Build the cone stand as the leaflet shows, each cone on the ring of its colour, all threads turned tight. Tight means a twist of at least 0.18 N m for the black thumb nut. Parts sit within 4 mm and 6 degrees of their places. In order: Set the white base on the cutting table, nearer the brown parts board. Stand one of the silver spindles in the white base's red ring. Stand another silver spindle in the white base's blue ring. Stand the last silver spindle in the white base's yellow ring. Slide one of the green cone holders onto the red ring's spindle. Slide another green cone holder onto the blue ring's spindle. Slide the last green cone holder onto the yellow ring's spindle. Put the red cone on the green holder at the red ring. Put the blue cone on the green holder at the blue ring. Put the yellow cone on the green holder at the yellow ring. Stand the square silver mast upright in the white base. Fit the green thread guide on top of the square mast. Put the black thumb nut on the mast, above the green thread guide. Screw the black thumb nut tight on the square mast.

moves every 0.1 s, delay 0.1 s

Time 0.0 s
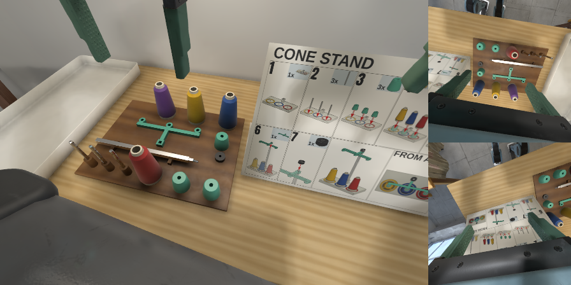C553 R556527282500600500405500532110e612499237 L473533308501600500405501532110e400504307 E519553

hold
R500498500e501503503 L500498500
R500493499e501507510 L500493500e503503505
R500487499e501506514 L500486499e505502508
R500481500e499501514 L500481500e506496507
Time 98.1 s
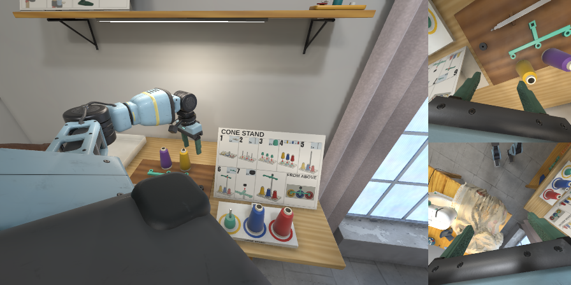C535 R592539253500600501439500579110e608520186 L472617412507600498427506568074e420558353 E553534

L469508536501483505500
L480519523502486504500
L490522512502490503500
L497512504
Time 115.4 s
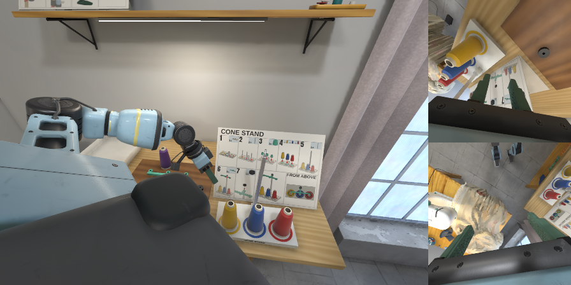C535 R592539253500600501439500579110e608519186 L495626375544590495461524589038e406550345 E553534

L465510514495484509500
L465510514495484509500
L464510515496484509500
L464511515496484509500
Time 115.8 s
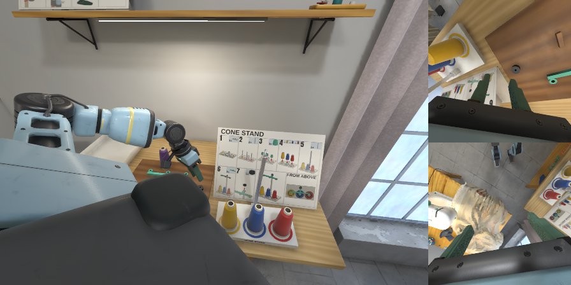C535 R592539253500600501439500579110e608519186 L479630381533594497438524575038e404547343 E553534

L464511514497483509500
L465510514497483509500e495501496
L465509515498483509500e497503498
L465509515498483508500e499499499
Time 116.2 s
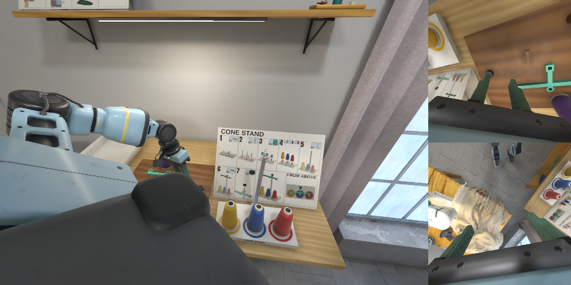C535 R592539253500600501439500579110e608519186 L464634387521598498419519555038e402546342 E553534

L464511514498483508500
L465511514499483509500
L467512514500483509500
L469517513501483508500
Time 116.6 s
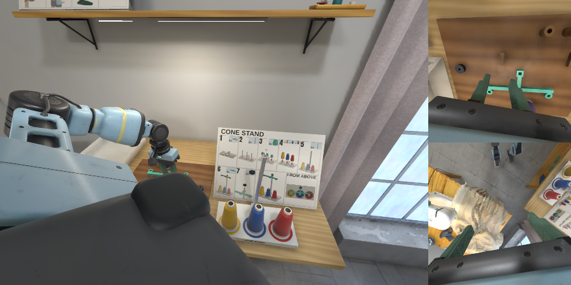C535 R592539253500600501439500579110e608520186 L449639394509600500406509532038e402546342 E553534

L478522509501487506500
L487524505500492504500
L495516502500497502500
L499505501
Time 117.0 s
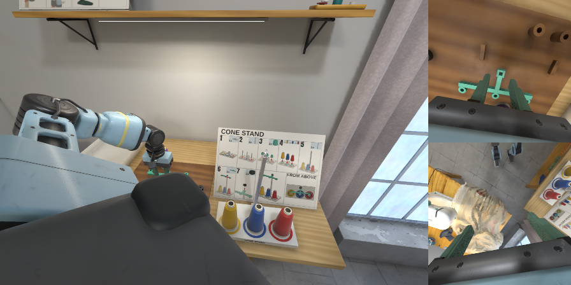C535 R592539253500600501439500579110e608519186 L439647398500600501401500514038e405549344 E553534

hold
hold
L500509500
L500518501
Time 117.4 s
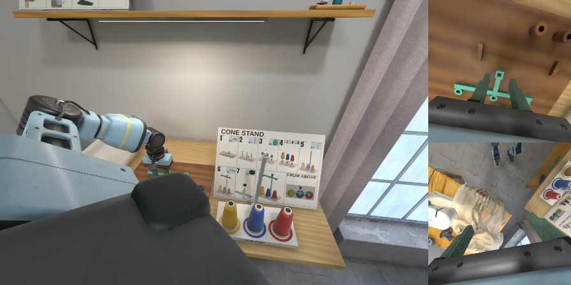C535 R592539253500600501439500579110e608519186 L439649398500600501401500513038e405550345 E553534

L501521501
L500518501
L501510500
L500503500
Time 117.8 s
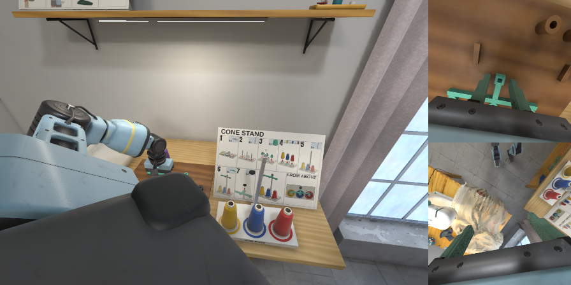C535 R592539253500600500439500579110e608520186 L439656398500600501401500513038e408554346 E553534

hold
hold
L500500500500500500462
hold
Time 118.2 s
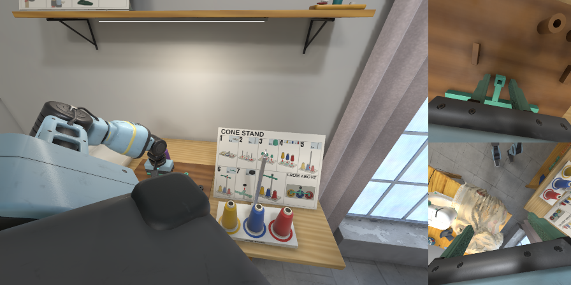C535 R592539253500600501439500579110e608520186 L439657398500600501401500513037e408554347 E553534

hold
hold
L500497500
L500482500
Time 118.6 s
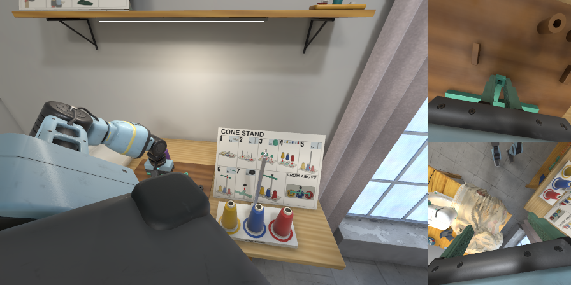C535 R592539253500600501439500579110e608519186 L439657398500600501401500513017e408554347 E553534

L500465500
L500451501
L500446500500503500500
L502446499500516500500
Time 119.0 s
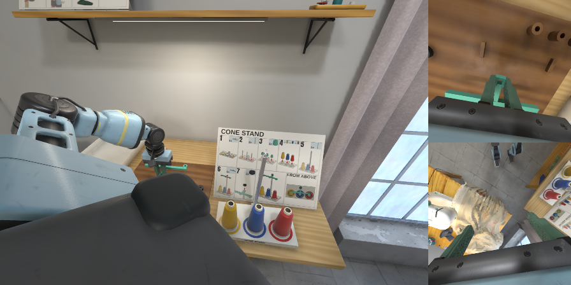C535 R592539253500600501439500579110e608519186 L439641398500600502401500513017e404548344 E553534

L506447498500528500500e487487487
L513451496499534500500
L520455493499535500500
L528460489500536500500
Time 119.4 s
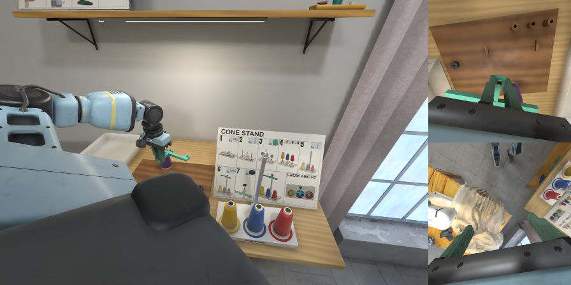C535 R592539253500600500439500579110e608520186 L443619397500600501414500552017e398541338 E553534

L535466486500535500500
L540471485500535501500
L542474484500535501500
L543476483500535500500
